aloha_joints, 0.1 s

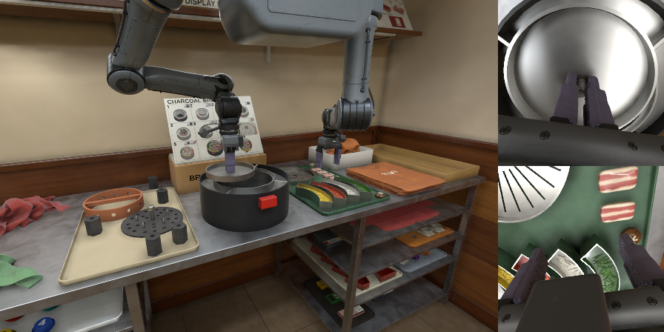R joints -11 -7 34 100 -8 -86 -28, 300 -420 103, 0 0 -100, 2 -100 0, 94. L joints 48 25 -96 113 -83 -44 75, 234 78 173, 0 0 -100, 98 -21 0, 13. Torso joints 738. Base. Camera -564 373 448, 87 -40 -30, -42 -91 -1
[0.846, 0.436, -1.678, 1.974, -1.443, -0.766, 1.309, 0.14, -0.195, -0.119, 0.597, 1.741, -0.143, -1.509, -0.487, 1.00, 0.738, 0.000, 0.000, 0.000]

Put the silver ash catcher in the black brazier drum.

[0.946, 0.303, -1.783, 1.892, -1.379, -0.690, 1.370, 0.00, -0.194, -0.121, 0.599, 1.740, -0.144, -1.509, -0.488, 1.00, 0.738, 0.000, 0.000, 0.000]
